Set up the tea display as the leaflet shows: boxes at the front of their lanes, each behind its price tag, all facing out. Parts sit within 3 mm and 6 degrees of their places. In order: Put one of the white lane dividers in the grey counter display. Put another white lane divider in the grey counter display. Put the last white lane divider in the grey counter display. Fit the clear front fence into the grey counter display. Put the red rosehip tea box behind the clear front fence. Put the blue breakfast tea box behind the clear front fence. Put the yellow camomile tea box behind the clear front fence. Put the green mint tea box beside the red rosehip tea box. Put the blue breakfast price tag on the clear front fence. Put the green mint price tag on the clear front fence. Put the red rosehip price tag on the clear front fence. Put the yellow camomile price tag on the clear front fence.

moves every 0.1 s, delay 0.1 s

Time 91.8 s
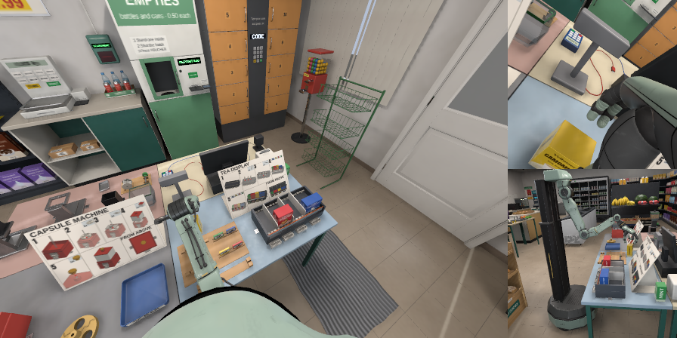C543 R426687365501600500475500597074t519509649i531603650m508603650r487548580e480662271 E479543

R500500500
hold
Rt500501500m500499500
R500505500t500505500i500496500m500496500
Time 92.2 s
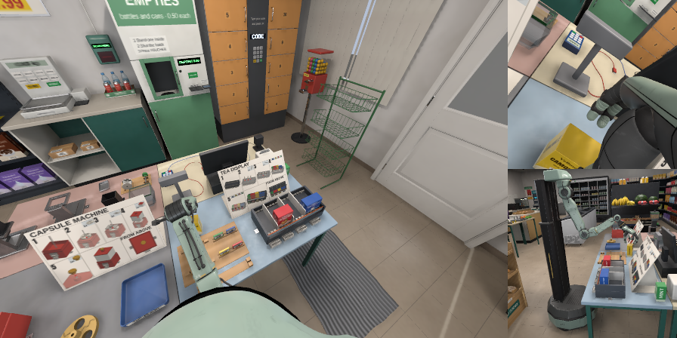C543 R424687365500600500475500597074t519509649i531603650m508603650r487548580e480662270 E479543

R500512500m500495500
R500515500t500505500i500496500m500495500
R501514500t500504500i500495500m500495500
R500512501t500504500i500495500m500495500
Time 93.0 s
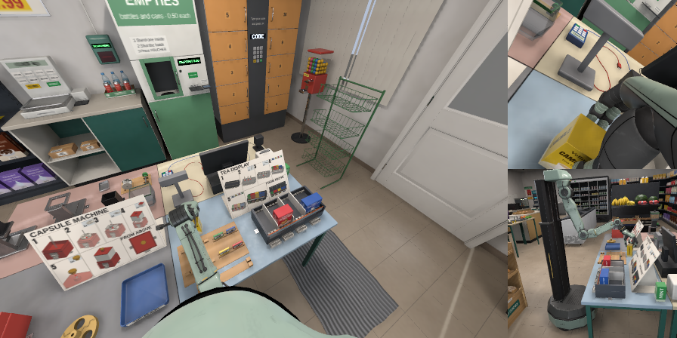C543 R424697365500600500475500597054t520519649i531592650m508591650r487548580e481663268 E479543

Rt500504500i500494500m500494500
Rt500499500i500494500m500499500
Rt500501500i500498500m500499500
Rt500512498i499495499m500495498r500500498
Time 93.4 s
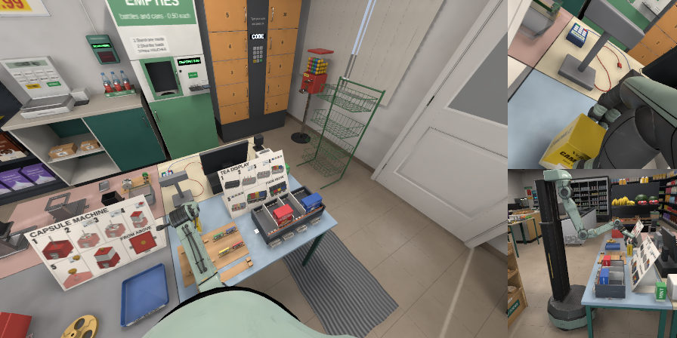C543 R424697365500600500475500597048t520520649i531586650m508587650r487548580e482663268 E479543

R502497501t501523496i499491498m500490497r500500496
R504491502t502527494i498488497m499487496
R510478505500499500500r500500496
R518465510t502526494i499486497m499486496r500500497
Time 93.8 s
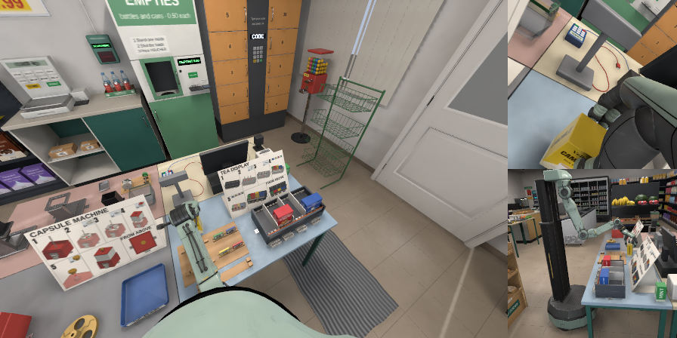C543 R426695366500600500475500597044t519523648i531586650m508586650r487548576e482663268 E479543

R525456514499499500500r500500497
R531451517499498500500r500501497
R535450519
R537451520500498500500r500501497
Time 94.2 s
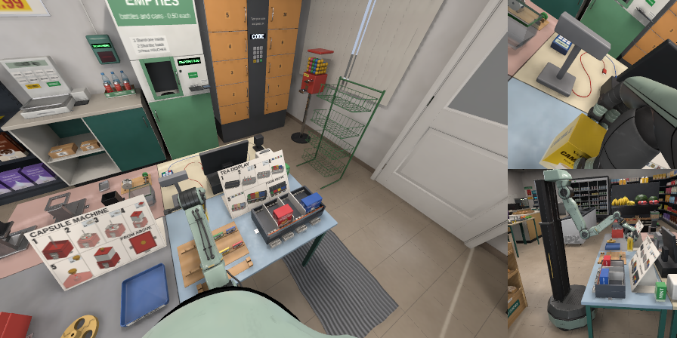C543 R437675372500600500473500596043t519523648i531585650m508585650r487549572e482661275 E479543

R538452520
R540454520500498499500r500501497
R543457520500498499500
R546460519499498500500
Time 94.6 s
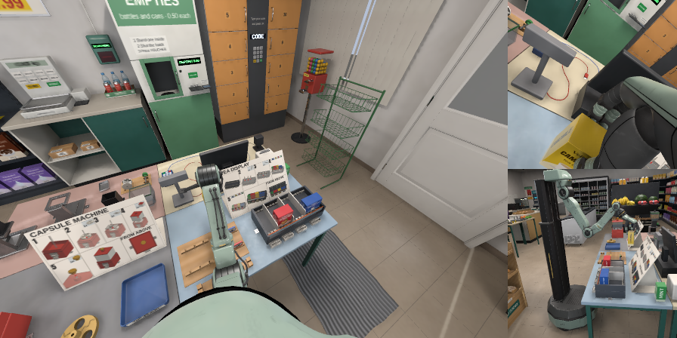C543 R454655381500600501470499595043t519523648i531585650m508585650r487550569e485656289 E479543

R550464519499498500500i498487497r500502499
R553470518500498499500
R556477516500497499500
R558484513500497500500
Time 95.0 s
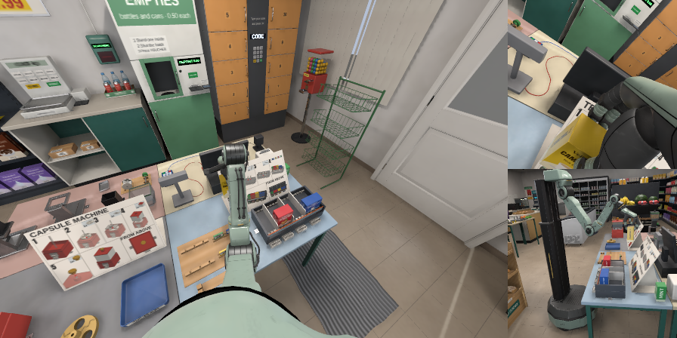C543 R477641388500600500466500594043t519523648i531585650m508585650r487552567e493648303 E479543

R561491510500498500500
R563498507500498500500
R563503503500497500500
R562507499500497499500
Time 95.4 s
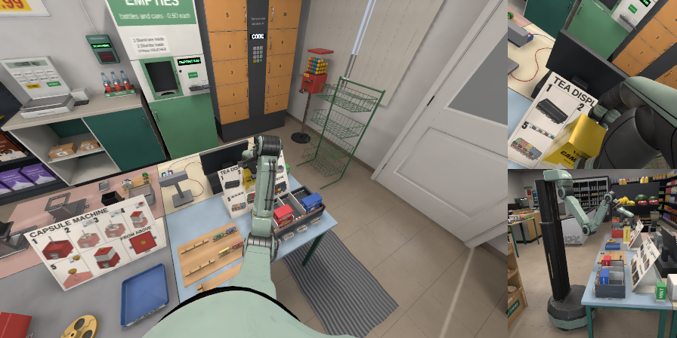C543 R504638392500600500462500593043t519523648i530585650m508585650r487552567e508643308 E479543

R561510496500498499500
R561513493500498500500
R560516490500498500500
R559518489500497499500
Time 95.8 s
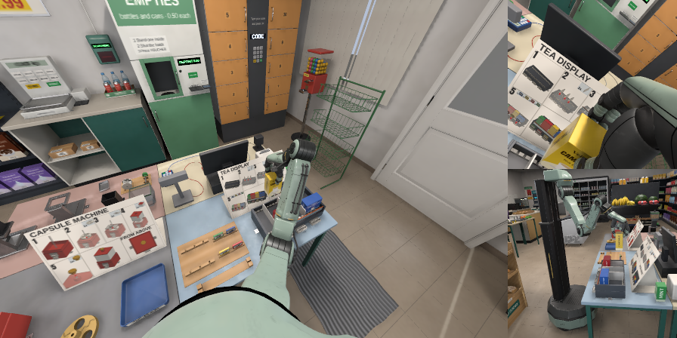C543 R531643390500600500459500591043t519523648i530585650m508585650r487552567e523642305 E479543

R557520488
R555521487500498499500
R543518489500498500500
R529512492
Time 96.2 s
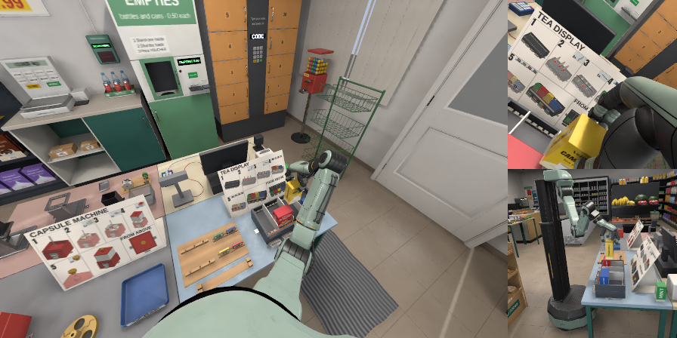C543 R555652384500600500455500589043t519523648i530585650m508585650r487552567e534642300 E479543

R515506496
R505502499500500499500
hold
hold
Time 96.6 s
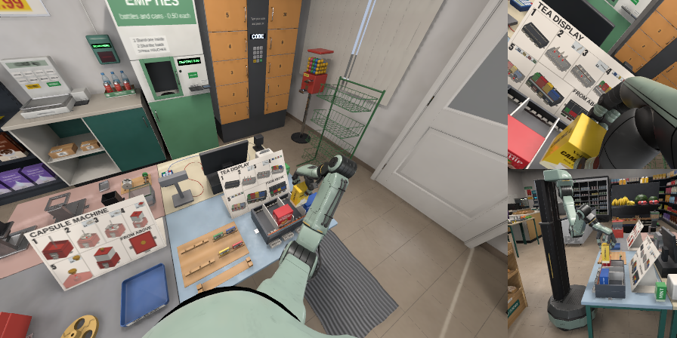C543 R561654383500600500455500589043t519523648i530585650m508585650r487552567e538642298 E479543

R499506500500499500500
R499513500
R499521500499499500500
R500527500
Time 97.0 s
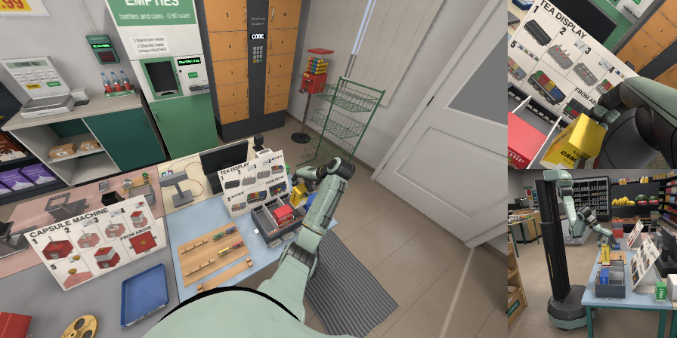C543 R561658383500600500454500589043t519523648i530585650m508585650r487552567e537643297 E479543

R500530500
R500529500
R500530499
R500530499
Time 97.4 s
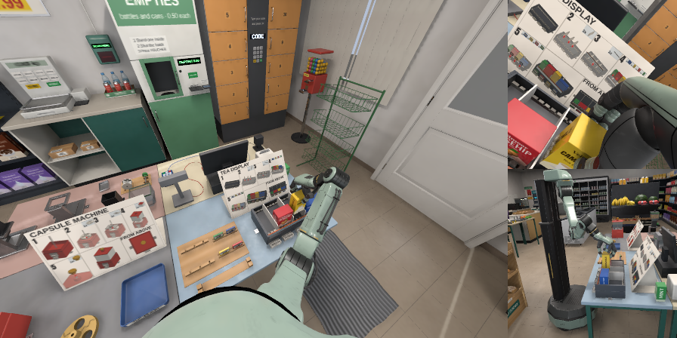C543 R561672383500600499453501588043t519523648i530585650m508585650r487552567e535646294 E479543

R500527499
R501522498
R501515497
R501509498
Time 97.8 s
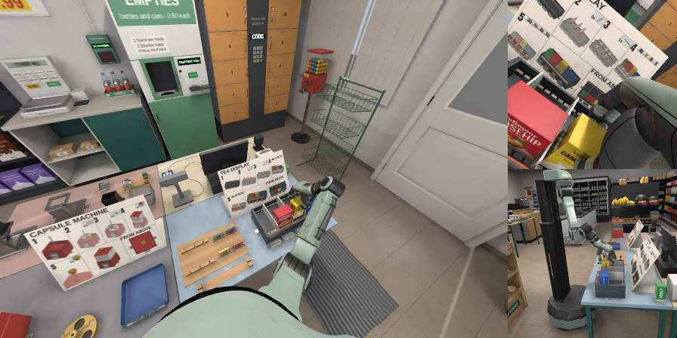C543 R561683382500600499453501588043t519523648i530585650m508585650r487552567e533649291 E479543

R500505499
R500503499
hold
hold
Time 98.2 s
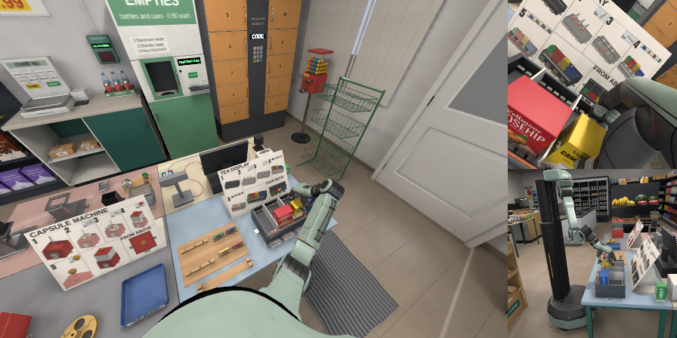C543 R562685382500600499453501588043t519523648i530585650m508585650r487552567e533650290 E479543

hold
Rt501513498i500493499m500493498
R500499500t499500500i500499500m500499500
Rt500499500i500501500m500501500
R500499500
Rt500501500i500501500m500501500
Rt500500499i500501500m500501500
R500499500t500499500i500502500m500502500
R500495500t500496500i500506500m500506500r500499502
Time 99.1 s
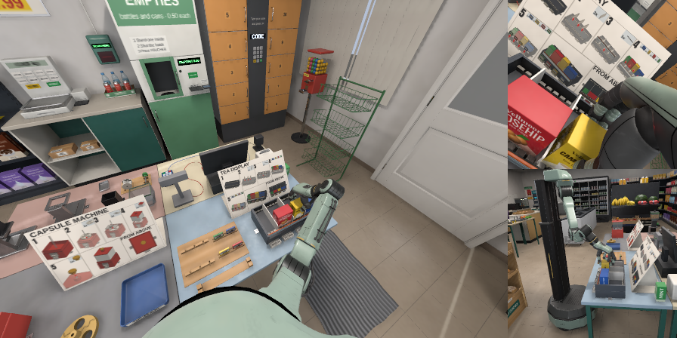C543 R562685382500600499453501588049t519520649i531588650m508588650r487552567e533650290 E479543

R499490500t500493500i500509499m500510499r500498506
R497484499t500491500i500511500m500511500
R492480499500499500500t500491500i500510500m500510500r500499506
R478480497500497500500t500495500r500499506
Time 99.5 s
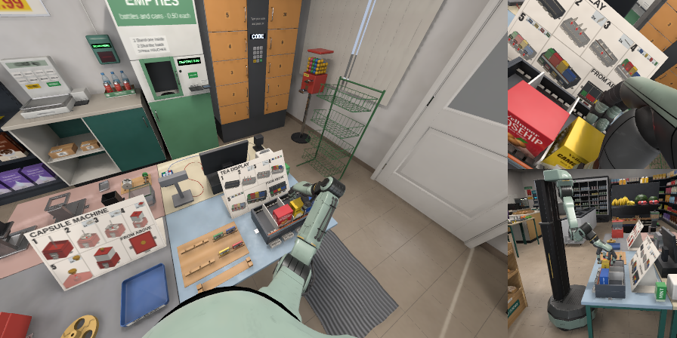C543 R561680382500600499453501588064t519514648i531597650m508597650r487550572e533649290 E479543

R463483495500496500500t500499500r500499505
R449488493500494501500r500499504
R441492492500493501500
R438496492499493500500
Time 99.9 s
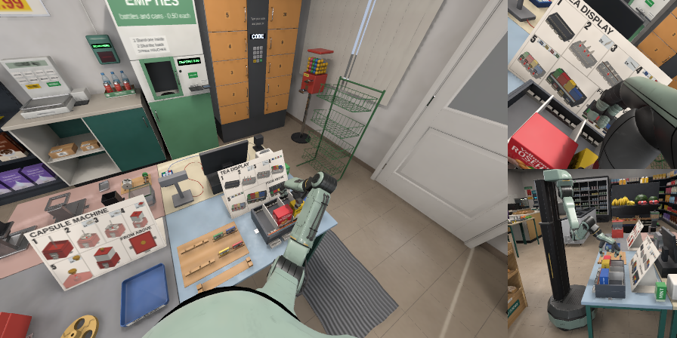C543 R546673380500600500448500585074t519509648i531603650m508603650r487549578e527652289 E479543

R437499492499493500500
R437500491500493501500
R438500491500493501500
R438500492500493501500
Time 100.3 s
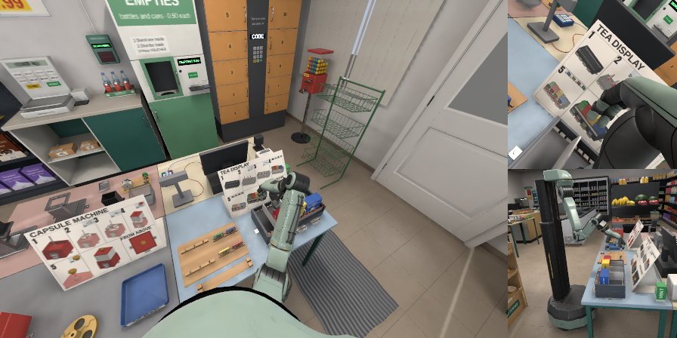C543 R519672376501600500439500580074t519510648i531603650m508603650r487549579e515657285 E479543

R438501492500493501500
R438501492499493501500
R438500492499493501500
R438500491500493501500
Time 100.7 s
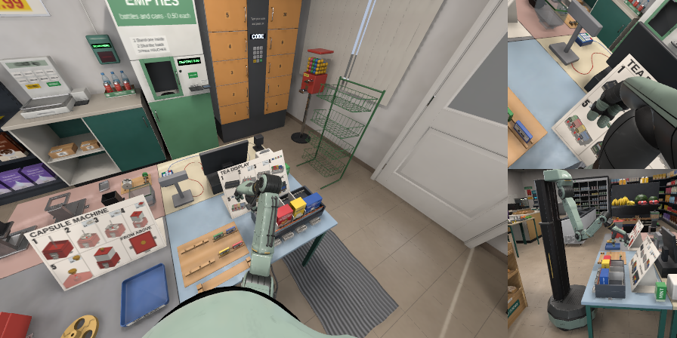C543 R492672373501600500431501573074t519510648i531603650m508603650r487549579e505660282 E479543

R438500491501493501500
R440500492500493501500
R444500493500493501500
R457500494500495501500
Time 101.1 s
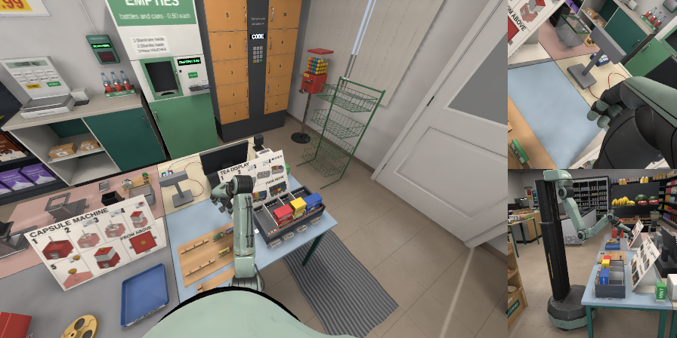C543 R465672369501600500424501565074t519510648i531603650m508603650r487549579e496660281 E479543

R472500496500497501500
R487500498
hold
hold
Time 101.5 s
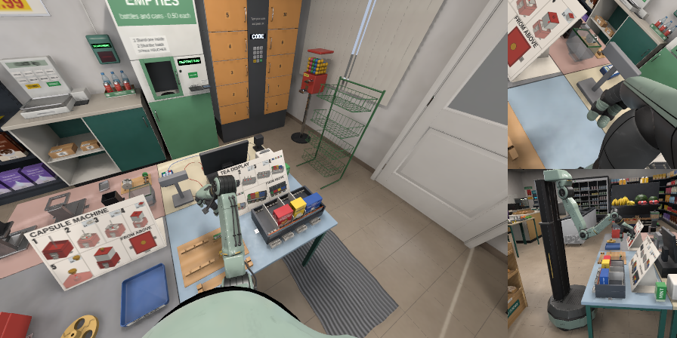C543 R451672368501600500421501561074t519510648i531603650m508603650r487549579e491660282 E479543

hold
hold
B493500500
B481500500
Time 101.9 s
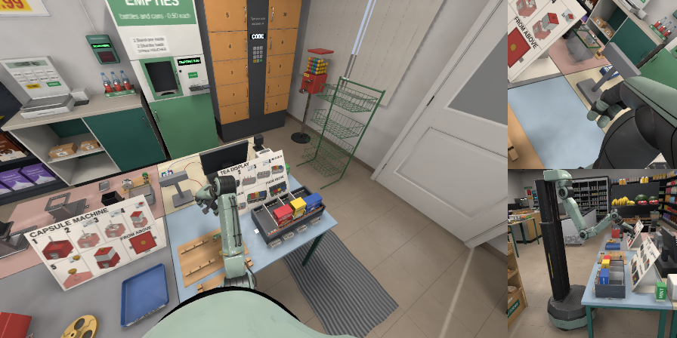C543 R451672367500600500421500561074t519510648i531603650m508603650r487549579e491660281 E479543

R501498498 B468500500
B458500501
B451500501
B448500501
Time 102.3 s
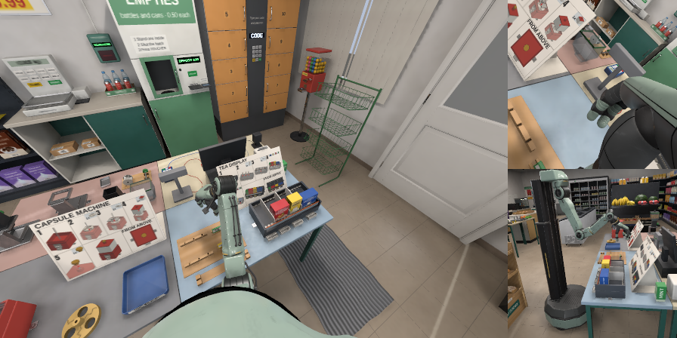C543 R451672367500600499421500561074t519510648i531603650m508603650r487549579e491660281 E479543

B449500501
B455500501
B463500500
B475500500
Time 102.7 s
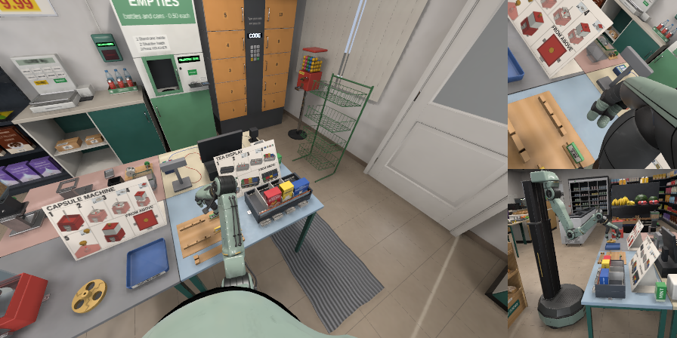C543 R451672368500600500421500561074t519510648i531603650m508603650r487549579e491660282 E479543

B488500500
B497500498
B501500493
B501500486
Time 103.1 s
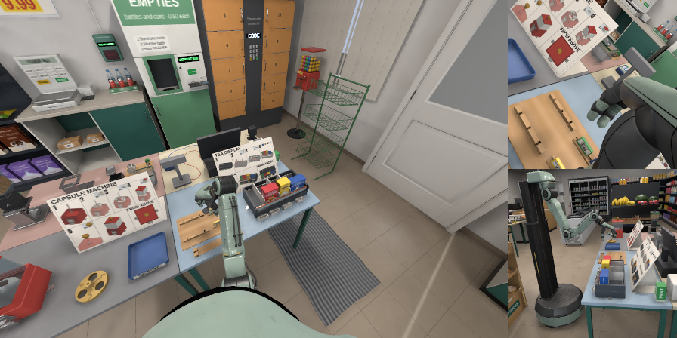C543 R451672368500600500421500561074t519510648i531603650m508603650r487549579e491660282 E479543

B500500479
R502499499 B500500474
B500500469
B500500463
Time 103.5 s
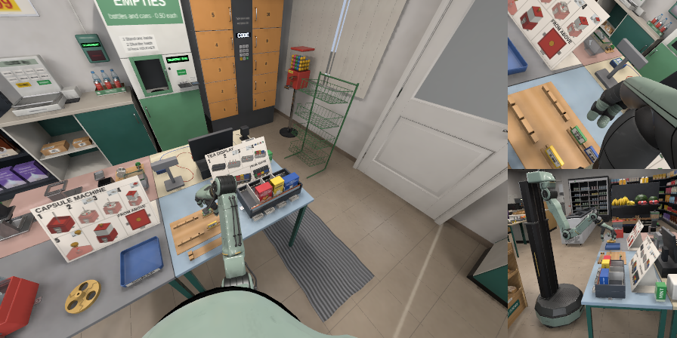C543 R451672368500600500421500561074t519510648i531603650m508603650r487549579e491660282 E479543

B500500458
B500500453
B500500449
R501500500 B500500445
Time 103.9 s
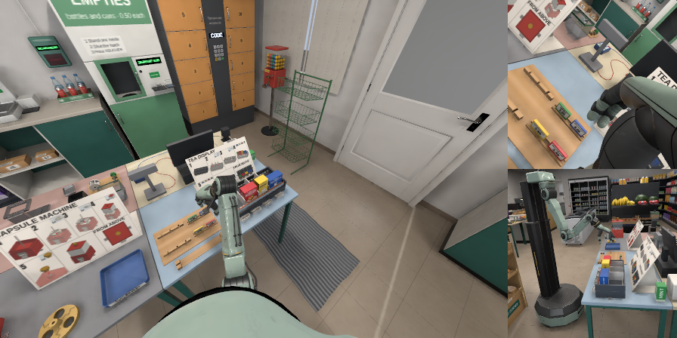C543 R451672368500600500421500561074t519510648i531603650m508603650r487549579e492660282 E479543

B500500441
B500500438
B500500436
B500500434
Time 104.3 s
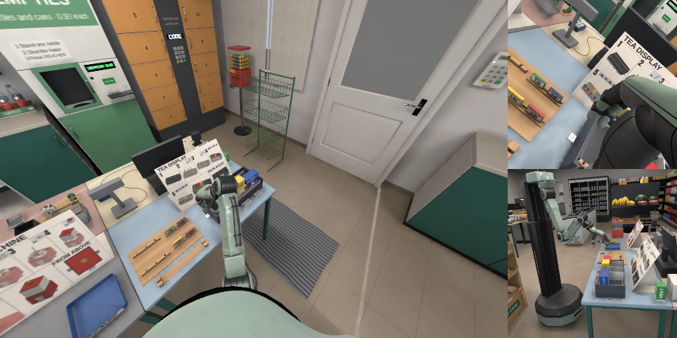C543 R451672368500600500421500561074t519510648i531603650m508603650r487549579e492660282 E479543

B500500432
B500500431
B500500431
B500500431
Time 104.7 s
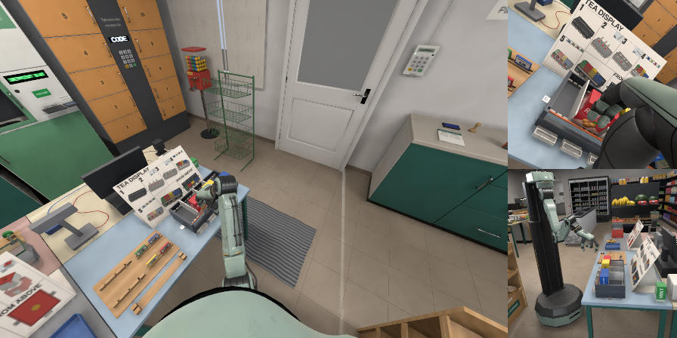C543 R451672368500600500421500561074t519510648i531603650m508603650r487549579e492660282 E479543

B500500432
B500500434
B500500435
B500500437
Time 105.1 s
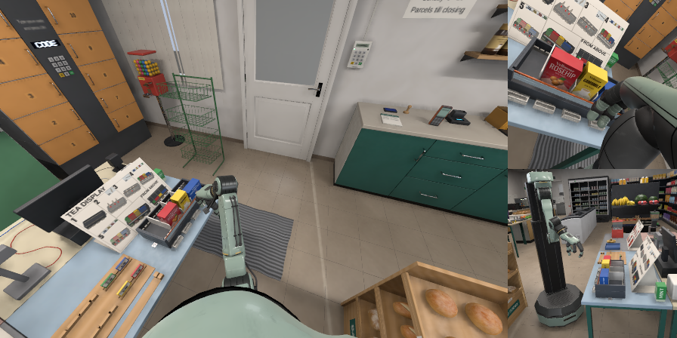C543 R451672368500600500421500561074t519510648i531603650m508603650r487549579e492660282 E479543

B500500440
B500500444
B500500448
B500500452
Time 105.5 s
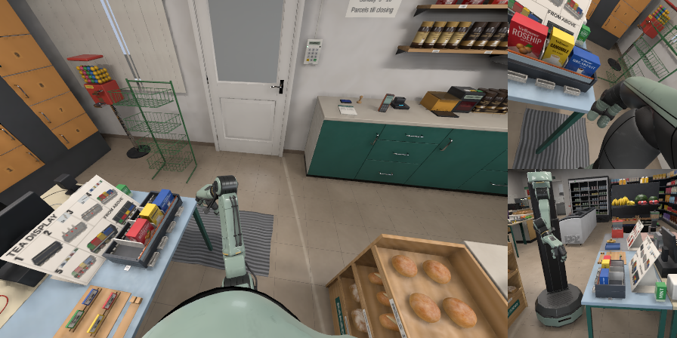C543 R451672368500600500421500561074t519510648i531603650m508603650r487549579e492660282 E479543

B500500457
B500500462
R499500500 B500500467
B500500473
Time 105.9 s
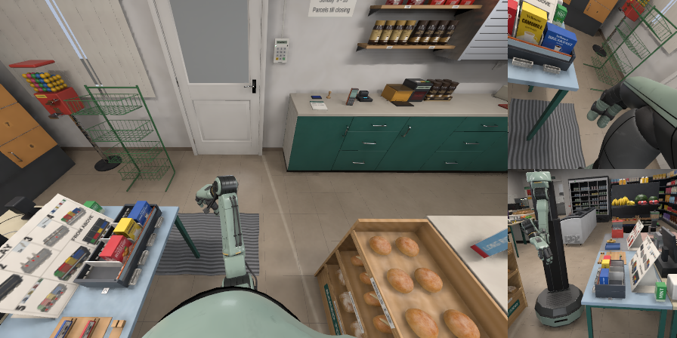C543 R451672368500600500421500561074t519510648i531603650m508603650r487549579e492660282 E479543

B500500479
B500500485
R499499500 B500500490
hold
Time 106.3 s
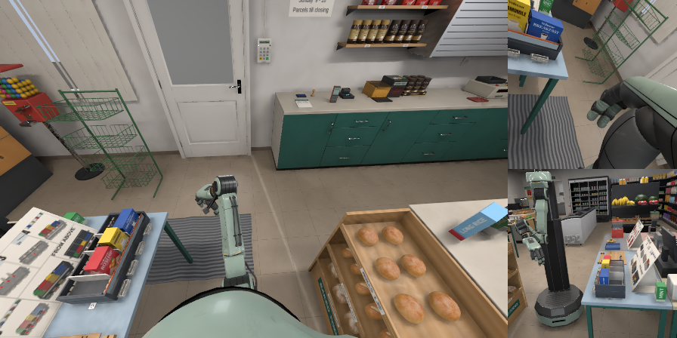C543 R451672368500600500421500561074t519510648i531603650m508603650r487549579e491660282 E479543

B504500500
B511500501
B519500501
R499502502 B525500500
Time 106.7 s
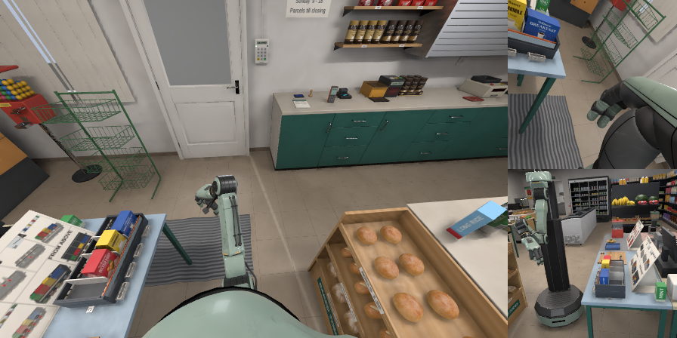C543 R451671368500600500421500561074t519510648i531603650m508603650r487549579e491660283 E479543

B532500500
B538500500
B543500500
B548500500
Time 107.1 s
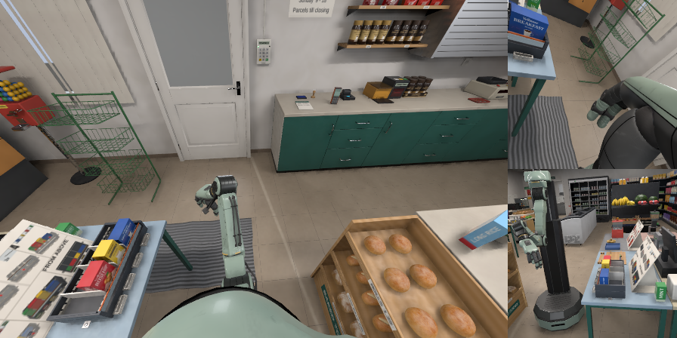C543 R451672368500600500421500561074t519510648i531603650m508603650r487549579e491660282 E479543

B553500501
B557500501
B560500500
B562500500
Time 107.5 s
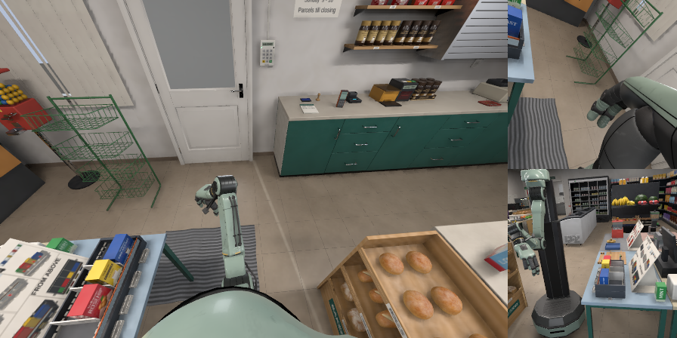C543 R451672368500600500421500561074t519510648i531603650m508603650r487549579e491660282 E479543

B563500500
B563500500
B563500500
B563500501
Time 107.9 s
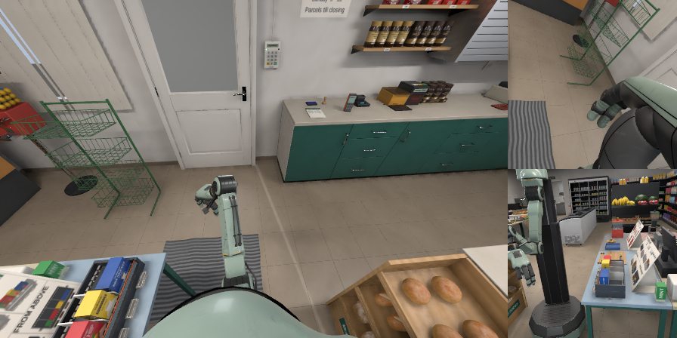C543 R451672368500600500421500561074t519510648i531603650m508603650r487549579e491660282 E479543

B560500501
B557500500
B554500500
B549500500
